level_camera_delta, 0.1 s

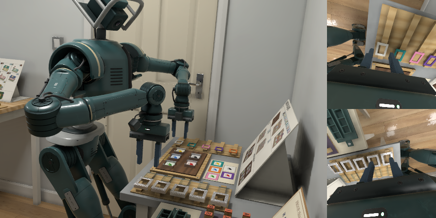R -24 372 910, -1 100 -1, -96 0 29, 43. L 100 432 1388, 1 100 0, 95 -1 -30, 43. Base. Camera 1282, 1 22 98, 100 -6 0

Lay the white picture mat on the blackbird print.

R500500500 L501502500500500500500 B500500500
